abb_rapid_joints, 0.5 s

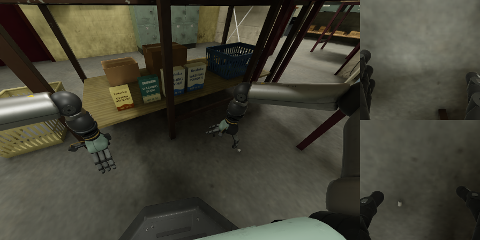R joints 109 53 -121 104 -72 7 100, 508 -325 211, 0 1 -100, 77 64 1, 103, tips 0 -62 145, 23 98 133, 0 59 147, -23 102 129. L joints 112 50 -119 110 -73 8 -17, 496 283 238, 1 0 -100, 97 26 1, 126, tips 0 76 145, 23 -74 147, 0 -74 147, -23 -74 147. Torso joints 31. Base. Camera 134 -13 762, 72 -12 -69, -16 -99 0
T_ROB_R: MoveAbsJ [108.7,53.0,-120.7,104.4,-71.7,7.2,99.6], vmax, fine, tool0;
T_ROB_R: g_MoveTo 102.9;
T_ROB_R: Set_thumb [0.0,-61.7,145.0];
T_ROB_R: Set_index [23.0,98.4,132.9];
T_ROB_R: Set_middle [0.0,58.9,146.7];
T_ROB_R: Set_ring [-23.0,102.4,128.8];
T_ROB_L: MoveAbsJ [111.6,50.1,-118.9,110.2,-73.5,8.3,-17.2], vmax, fine, tool0;
T_ROB_L: g_MoveTo 126.1;
T_ROB_L: Set_thumb [0.0,75.7,144.9];
T_ROB_L: Set_index [23.0,-74.1,146.5];
T_ROB_L: Set_middle [0.0,-74.1,146.5];
T_ROB_L: Set_ring [-23.0,-74.1,146.5];
Set_torso [30.6];
Set_base [0.0,0.0,0.0];

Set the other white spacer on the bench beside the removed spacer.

T_ROB_R: MoveAbsJ [106.2,57.1,-124.0,97.5,-67.3,6.0,95.9], vmax, fine, tool0;
T_ROB_R: g_MoveTo 71.3;
T_ROB_R: Set_thumb [0.0,-49.0,145.1];
T_ROB_R: Set_index [23.0,102.4,129.2];
T_ROB_R: Set_middle [0.0,38.0,146.5];
T_ROB_R: Set_ring [-23.0,102.4,128.6];
Set_base [-0.1,0.1,0.0];
